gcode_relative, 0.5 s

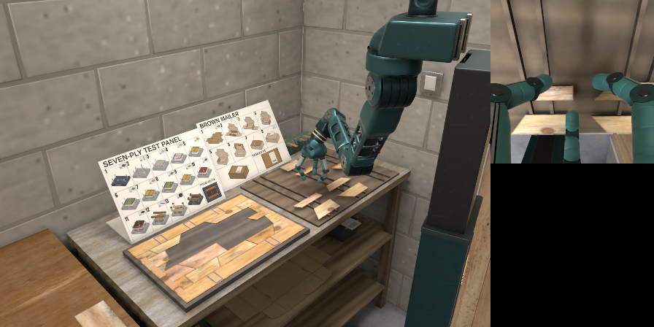R 409 -288 88, 2 0 -100, -70 -71 -1, 55, tips 0 -36 153, 31 18 153, -31 18 153. Base. Camera -193 1074 867, 50 -75 -44, -84 -55 -3

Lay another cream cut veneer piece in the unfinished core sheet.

G91 G1 X-58.9 Y-88.0 Z-1.9 A0.1 B0.7 C0.6 S54.8
